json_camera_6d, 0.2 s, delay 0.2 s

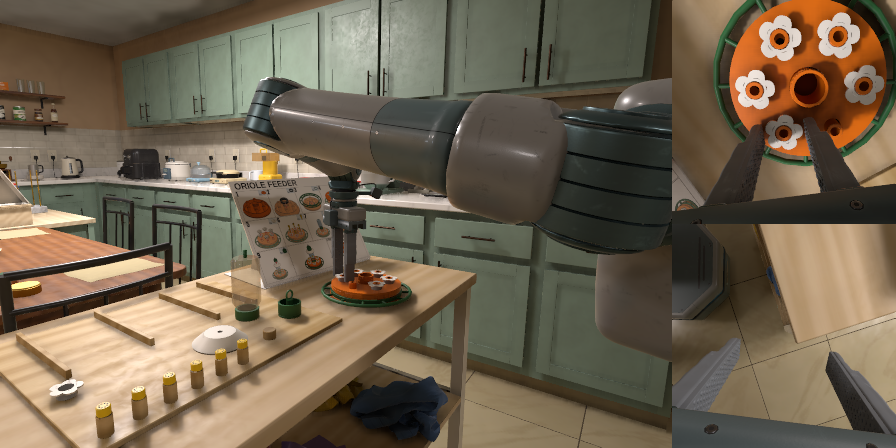R 424 -39 1106, -21 98 6, -46 -15 87, 97. L 18 121 984, 0 99 16, 47 15 -87, 45. Base. Camera 1154, 0 -99 -17
{"right": {"position": [0.424, -0.039, 1.106], "rotation": [-0.862, -0.152, -0.484, -0.464, -0.149, 0.873], "gripper": 0.097}, "left": {"position": [0.018, 0.121, 0.984], "rotation": [0.880, -0.077, 0.468, 0.474, 0.145, -0.868], "gripper": 0.045}, "base": [0.000, 0.000, 0.000]}

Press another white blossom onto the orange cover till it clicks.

{"right": {"position": [0.424, -0.039, 1.106], "rotation": [-0.862, -0.151, -0.484, -0.465, -0.149, 0.873], "gripper": 0.097}, "left": {"position": [0.018, 0.112, 0.983], "rotation": [0.880, -0.076, 0.468, 0.474, 0.145, -0.868], "gripper": 0.051}, "base": [0.000, 0.000, 0.000]}
